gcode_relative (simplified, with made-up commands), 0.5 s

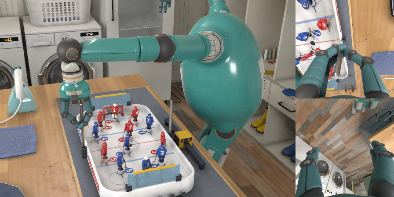R 310 -310 313, 1 0 -100, 0 100 0, 126, tips 0 -75 146, 12 74 147, -12 74 147. L 336 740 158, -4 -2 -100, 92 39 -5, 0, tips 0 6 145, 12 -4 146, -12 -4 146. Base. Camera -131 1643 718, 24 -87 -43, -96 -27 1

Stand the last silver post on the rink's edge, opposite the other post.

T2 G91 G1 X-0.1 Y-0.1 Z-11.6
